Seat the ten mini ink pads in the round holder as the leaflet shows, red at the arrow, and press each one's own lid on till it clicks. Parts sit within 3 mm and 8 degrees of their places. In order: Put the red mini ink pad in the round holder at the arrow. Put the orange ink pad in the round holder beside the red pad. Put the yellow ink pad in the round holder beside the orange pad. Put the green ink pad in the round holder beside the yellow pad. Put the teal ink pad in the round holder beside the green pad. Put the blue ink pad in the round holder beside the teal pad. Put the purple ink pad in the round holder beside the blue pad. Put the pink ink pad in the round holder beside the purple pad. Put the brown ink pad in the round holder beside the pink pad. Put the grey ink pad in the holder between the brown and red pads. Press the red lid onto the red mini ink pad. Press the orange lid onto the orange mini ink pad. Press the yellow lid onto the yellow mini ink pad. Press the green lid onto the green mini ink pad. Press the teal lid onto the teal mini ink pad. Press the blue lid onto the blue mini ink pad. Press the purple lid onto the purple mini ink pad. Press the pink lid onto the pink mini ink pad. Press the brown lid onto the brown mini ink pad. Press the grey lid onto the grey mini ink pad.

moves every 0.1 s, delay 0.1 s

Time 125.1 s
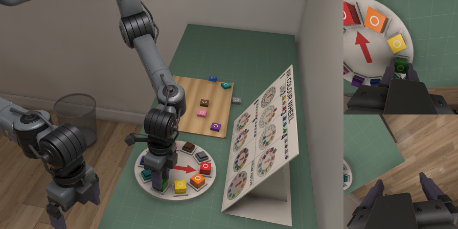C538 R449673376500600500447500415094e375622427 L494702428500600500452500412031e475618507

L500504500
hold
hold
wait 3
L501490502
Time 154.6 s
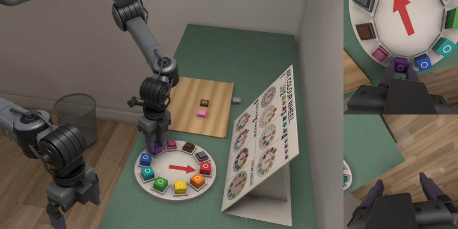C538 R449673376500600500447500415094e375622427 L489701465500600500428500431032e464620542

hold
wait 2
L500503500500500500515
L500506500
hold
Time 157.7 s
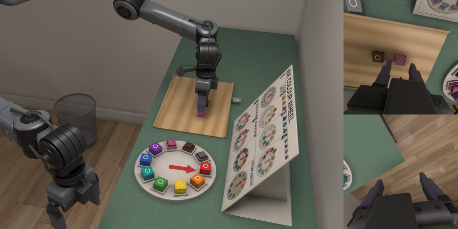C538 R449673376500600500447500415094e375622427 L531698519500600500476500403047e465616556

L500512500
L500521500
L499521500
L500515500
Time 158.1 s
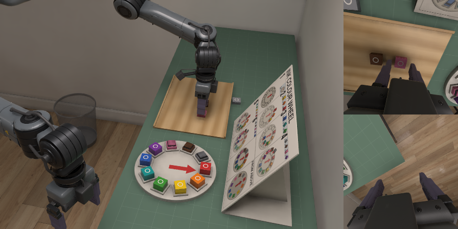C538 R449673376500600500447500415094e375622427 L531704519500600500476500403047e466615557

L501507500
hold
L500500500
L499500500500500500474
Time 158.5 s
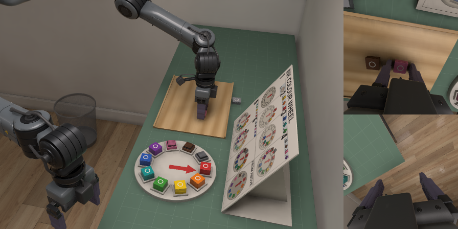C538 R449673376500600500447500415094e375622427 L531707519500600500476500403047e466615557

hold
L500500500
hold
hold
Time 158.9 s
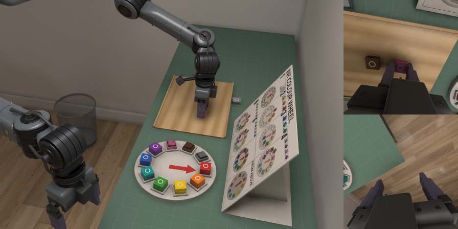C538 R449673376500600500447500415094e375622427 L531707519500600500476500403032e466615557

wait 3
L500490500
L498479497500499500500
L492473487500496500500
L484474475500493501500
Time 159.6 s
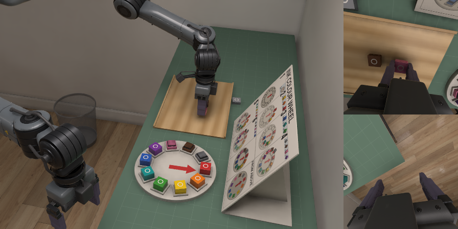C538 R449673376500600500447500415094e375622427 L530701518501600500477500403031e463616555

L477483464500491501500
L474492457500491500500
L472498455500492500500
L472500456500491500500
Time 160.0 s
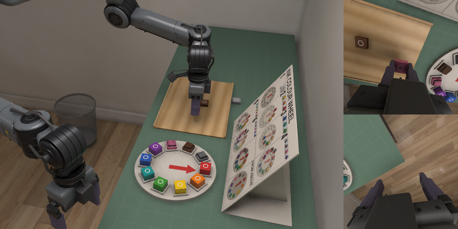C538 R449673376500600500447500415094e375622427 L520694501500600500490500401031e455621544

L472501456500491500500
L473501456500492500500e494502490
L475502460500492500500e500501493
L478503465499491500500e502501495
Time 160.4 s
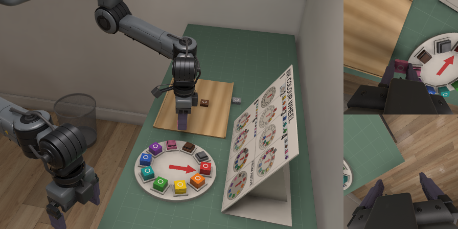C538 R449673376500600500447500415094e375622427 L508695482500600500503500400031e452622539

L484506475499492500500e504500498
L490508484500495500500
L495505493500497500500
L499501498
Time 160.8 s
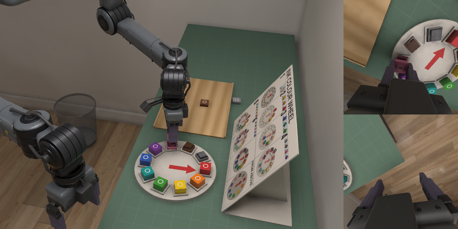C538 R449673376500600500447500415094e375622427 L502697472500600501513501401031e454622539

hold
hold
hold
hold
L500505499
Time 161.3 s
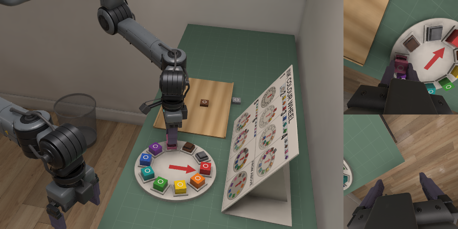C538 R449673376500600500447500415094e375622427 L502697472500600500514500401031e454622539

L500509499
L500509500
L500508501
L500507501
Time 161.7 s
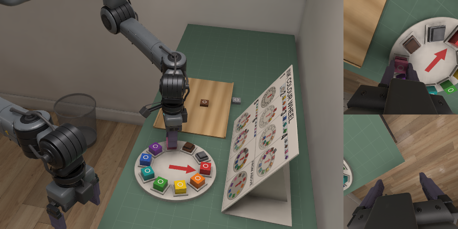C538 R449673376500600500447500415094e375622427 L502701472500600500513500401031e456621540

L501506500
L500505500
L500504500
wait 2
L500500500
L500496500
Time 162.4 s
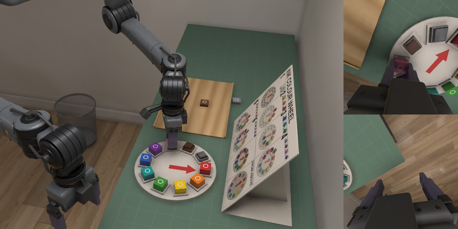C538 R449673376500600500447500415094e375622427 L502702472500600500514500401031e457621540

L500496500
hold
L500499500
hold
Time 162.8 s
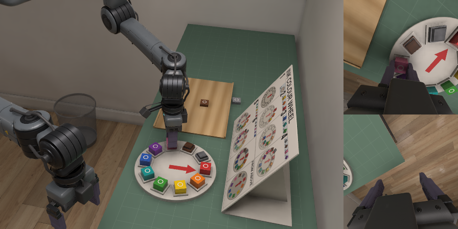C538 R449673376500600500447500415094e375622427 L502701472500600500513500401031e456621540

hold
L500504500500500500515
L500506500
L500504500
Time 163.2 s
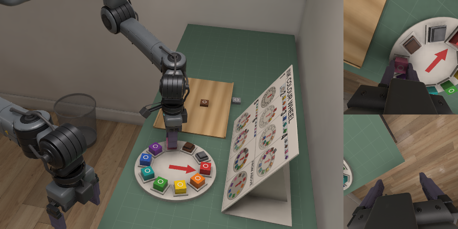C538 R449673376500600500447500415094e375622427 L502702472500600500514500401031e457621540

hold
hold
hold
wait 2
L501490501
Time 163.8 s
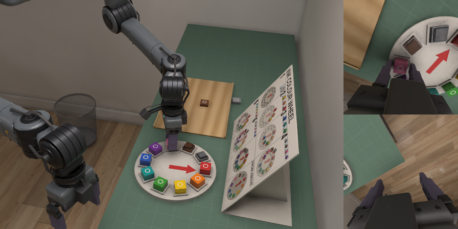C538 R449673376500600500447500415094e375622427 L502702472500600500514500401046e457621540

L503481506500501500500
L510483520500503500500
L518490536500505500500e490499504
L523495545500506500500e496498507
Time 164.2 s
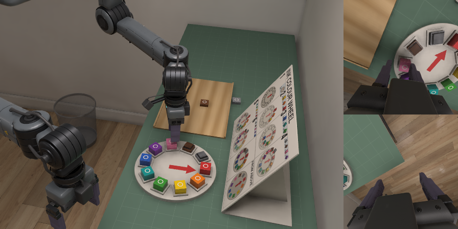C538 R449673376500600500447500415094e375622427 L506696480500600500509500400046e451622541

L525498547500506500500e501498509
L524500547501506500500e505497511
L524500547501506500500e509496514
L524500547500506500500e513494517
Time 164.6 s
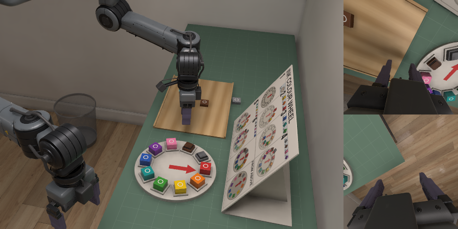C538 R449673376500600500447500415094e375622427 L517695501500600500500500400046e453620546

L525500547500506500500e516493520
L525500547501506500500
L524501547500506500500
L522502543500506500500
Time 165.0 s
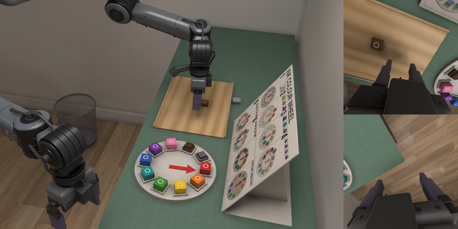C538 R449673376500600500447500415094e375622427 L528695522500600500490500400046e460616556

L519504538500505500500
L514506527500504500500
L509507517500504500500
L504505508
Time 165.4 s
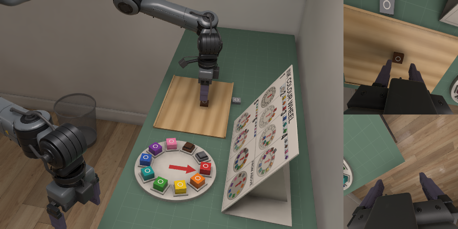C538 R449673376500600500447500415094e375622427 L534698535500600499483499401046e465613562

hold
hold
hold
L500512499
L500523499
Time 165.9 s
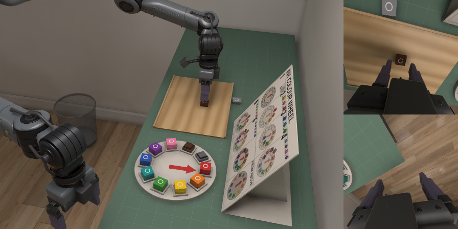C538 R449673376500600500447500415094e375622427 L534699535500600500483500402046e465612563

L500522500
L500514500
L500507500
hold
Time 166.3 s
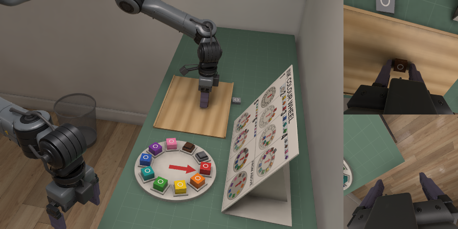C538 R449673376500600500447500415094e375622427 L534707535500600500483500402046e466613562

hold
L500500500500500500474
hold
hold
hold
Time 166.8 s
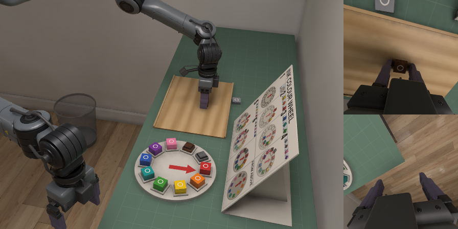C538 R449673376500600500447500415094e375622427 L534707535500600500483500402041e466613562

hold
hold
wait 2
L500489500
L499478497
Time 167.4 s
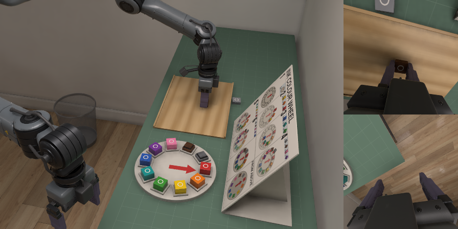C538 R449673376500600500447500415094e375622427 L534707535500600500483500402032e466613562

L496473485501503500500
L491475470501505500500
L488483457500506500500
L486492450500507501500
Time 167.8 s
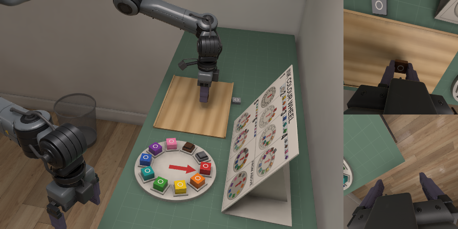C538 R449673376500600500447500415094e375622427 L532696526501600500478500402032e464615558

L486497448500507501500
L486499448500506500500
L486500449500506500500
L486500449499506500500
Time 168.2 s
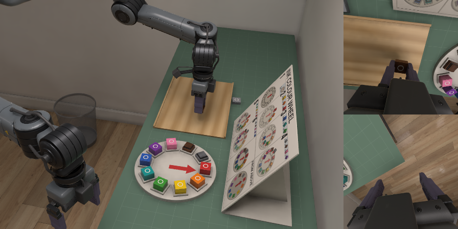C538 R449673376500600500447500415094e375622427 L526694503500600501468501405032e464619546

L485501448499506500500
L485501449500507500500
L487502453500507500500
L489504459500506500500
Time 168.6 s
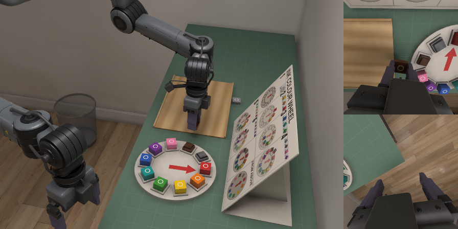C538 R449673376500600500447500415094e375622427 L520695481500600500459500409032e466621536

L492506471500505500500
L494507481499504500500
L497505491
hold
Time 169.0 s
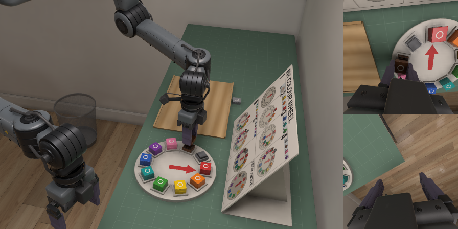C538 R449673376500600500447500415094e375622427 L516697469500600500453500412032e469621533

hold
L500505501
L500509500
L501509500
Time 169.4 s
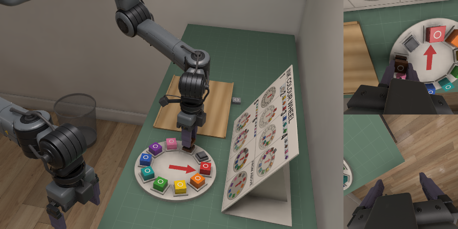C538 R449673376500600500447500415094e375622427 L516699469500600500453500412032e470620534

L500508500
L500507500
L500506500
L500504500
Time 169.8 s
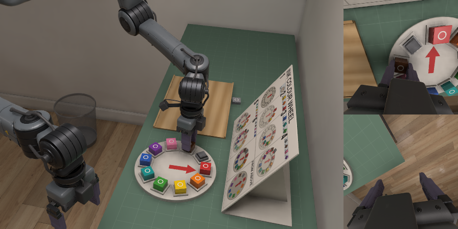C538 R449673376500600500447500415094e375622427 L516702469500600500453500412032e472620535

L500504500
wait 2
L500499500
L500496500
L500496500
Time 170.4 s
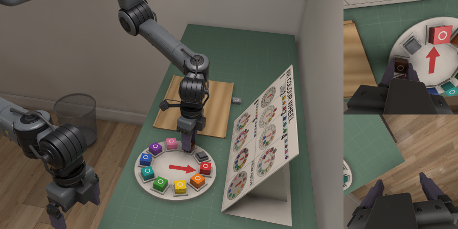C538 R449673376500600500447500415094e375622427 L517702469500600500453500412032e471620535

hold
L500499500
hold
hold
L500503500500500500515
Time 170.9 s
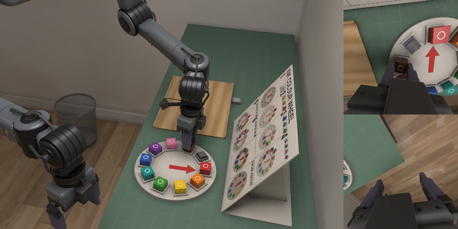C538 R449673376500600500447500415094e375622427 L517701469500600500453500412032e471620534

L500506500
hold
hold
hold
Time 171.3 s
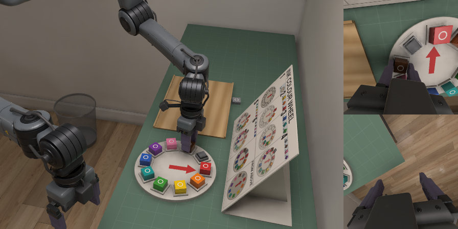C538 R449673376500600500447500415094e375622427 L516702469500600500453500412047e472620535

hold
hold
hold
L501491500
L503482504
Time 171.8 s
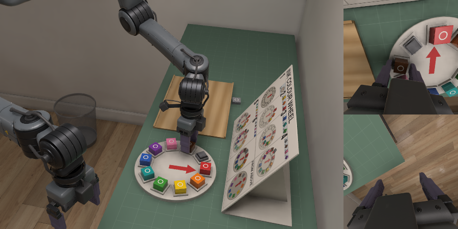C538 R449673376500600500447500415094e375622427 L517701469500600500453500412047e471620534

L512483517501498500500e495501500
L521489531501496500500e500499505
L528494539500495500500e504497510
L528497541500494501500e508496513
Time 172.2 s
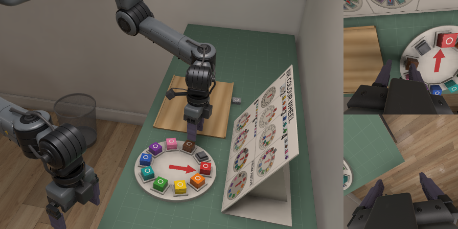C538 R449673376500600500447500415094e375622427 L525695481500600500457500410047e470620537

L528499540500494500500e511495514
L530500540500494500500
L529501541500494500500
L529500540500494500500
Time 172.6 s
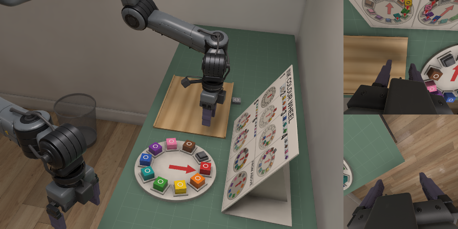C538 R449673376500600500447500415094e375622427 L537695499500600500466499406047e475617543

L529499540501495500500
L529499540501495500500
L529500540500494500500
L529500541500494500500
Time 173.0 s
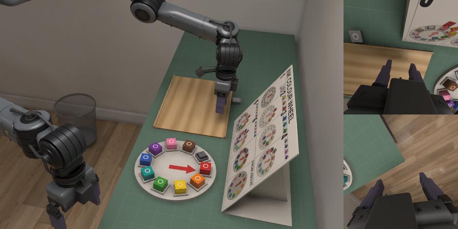C538 R449673376500600500447500415094e375622427 L550695517499600500474500403047e482613549

L529500541500494499500
L529501540500495499500
L526502537500495500500
L523503532500494500500
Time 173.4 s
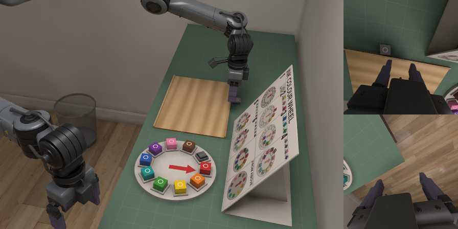C538 R449673376500600500447500415094e375622427 L562696534500600500482500402047e491607554

L517506523500495500500
L510507515501497500500
L505504507501498499500
L501502502
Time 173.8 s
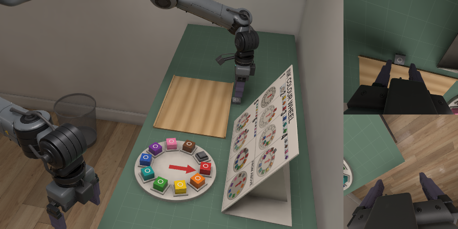C538 R449673376500600500447500415094e375622427 L567698542500600500488500401047e495604554

hold
hold
L500508500
L500515500
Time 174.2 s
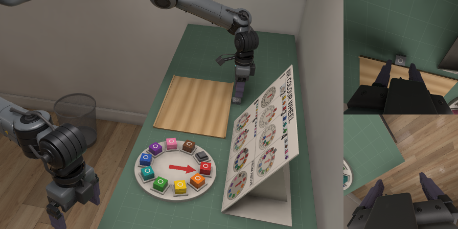C538 R449673376500600500447500415094e375622427 L567699542500600500488500401047e495604554

L500517499
L500516499
L500515500
L500513500
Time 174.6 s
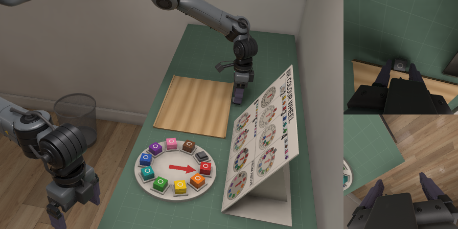C538 R449673376500600500447500415094e375622427 L567707542500600500488500401047e498604550

L500507500
L500502501
hold
L500500500500500500474
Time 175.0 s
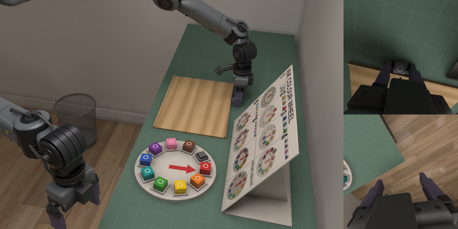C538 R449673376500600500447500415094e375622427 L567709542500600500488500401047e498604550

hold
hold
hold
hold
hold
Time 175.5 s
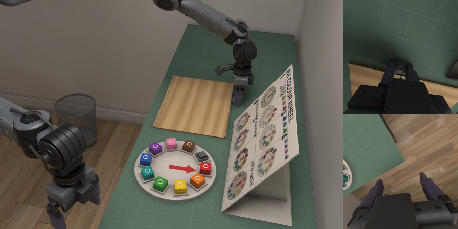C538 R449673376500600500447500415094e375622427 L567709542500600500488500401031e498604550

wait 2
L500489500
L499477498500501500500
L494471488500506500500
L487471474500512501500
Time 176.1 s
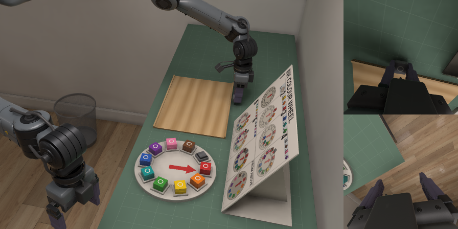C538 R449673376500600500447500415094e375622427 L567702541501600500486500401031e494605553

L480480461500515501500
L477490454500516501500
L475497451500516501500
L476499451500515500500
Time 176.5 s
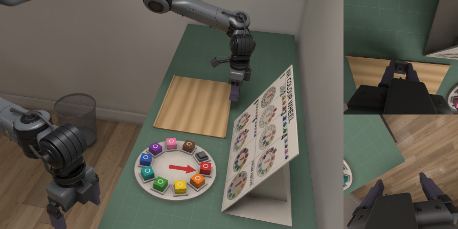C538 R449673376500600500447500415094e375622427 L558694523500600501464501407031e489610550

L475500451499515500500
L475501450499515501500
L476501451500515501500
L476500451500515500500
